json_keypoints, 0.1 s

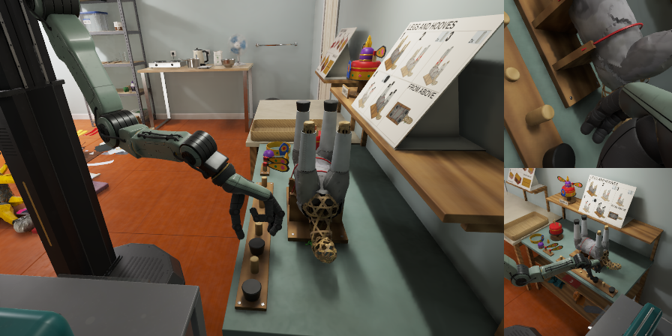R 690 -277 78, 12 -33 -94, 94 33 0, 64, tips 19 14 149, 31 97 150, 8 97 150, -14 48 80. Base. Camera 759 -864 544, -12 89 -43, 99 11 -3
{"arm": {"points": [675.6, -237.2, 190.6, 650.2, -291.1, 78.2, 729.5, -263.0, 78.3], "thumb": [19.3, 14.2, 148.6], "index": [31.1, 97.5, 150.3], "middle": [7.7, 97.2, 150.1], "ring": [-13.7, 48.1, 79.9]}, "base": [0.0, 0.0, 0.000]}

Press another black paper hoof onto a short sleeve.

{"arm": {"points": [675.8, -237.1, 191.4, 650.6, -291.0, 79.0, 729.8, -262.9, 79.2], "index": [31.1, 97.7, 150.3], "ring": [-13.7, 48.1, 80.0]}, "base": [0.1, 0.0, 0.000]}
